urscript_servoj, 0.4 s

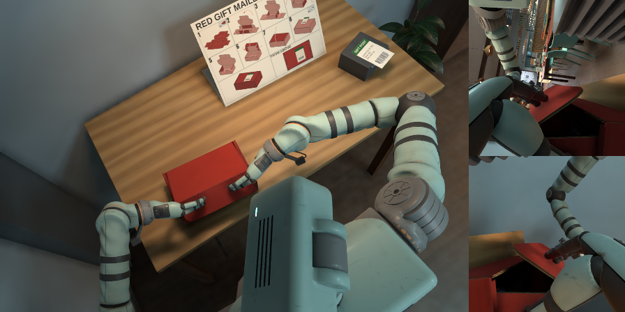R joints 53 62 -60 123 -86 30 97, 405 -39 898, 41 49 -77, -41 85 32, 81, tips 13 -8 104, 18 83 106, 3 87 105. L joints 30 43 -15 107 135 -93 -70, 427 126 898, 29 -57 -77, 59 74 -32, 80, tips 15 6 103, 18 -86 105, 3 -89 105. Torso joints 217. Base. Camera 53 77 1811, 41 -13 -90, -53 -84 -12
servoj([0.9316, 1.0828, -1.0419, 2.1385, -1.4940, 0.5231, 1.6910]) # right
rq_move(0) # right
set_thumb([0.013, -0.008, 0.104]) # right
set_index([0.018, 0.083, 0.106]) # right
set_middle([0.003, 0.087, 0.105]) # right
servoj([0.5229, 0.7445, -0.2617, 1.8685, 2.3478, -1.6241, -1.2176]) # left
rq_move(0) # left
set_thumb([0.015, 0.006, 0.103]) # left
set_index([0.018, -0.086, 0.105]) # left
set_middle([0.003, -0.089, 0.105]) # left
set_torso([0.217])
set_base([0.000, 0.000, 0.0000])

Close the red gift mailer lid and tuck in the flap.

servoj([0.9696, 1.0937, -1.0757, 2.1522, -1.5605, 0.5264, 1.7514]) # right
set_thumb([0.013, -0.010, 0.104]) # right
set_index([0.018, 0.088, 0.105]) # right
set_middle([0.004, 0.088, 0.106]) # right
servoj([0.5275, 0.7531, -0.2682, 1.8848, 2.3224, -1.6286, -1.2162]) # left
rq_move(5) # left
set_thumb([0.012, 0.005, 0.104]) # left
set_index([0.018, -0.088, 0.105]) # left
set_middle([0.004, -0.086, 0.106]) # left
